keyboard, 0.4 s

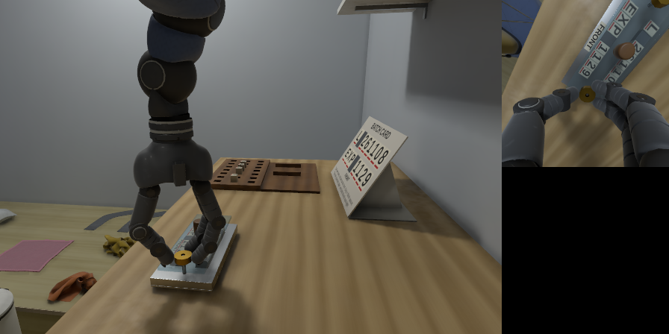R -114 260 446, -1 100 0, 93 1 38, 21, tips 0 -22 177, 15 19 177, -15 24 178. Base. Camera 1122, 0 27 96, 100 1 0

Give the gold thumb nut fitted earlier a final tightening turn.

> d1 r33 w9 q12 z4 thumb 0 -1 -1 index 0 3 1 middle 0 0 -1
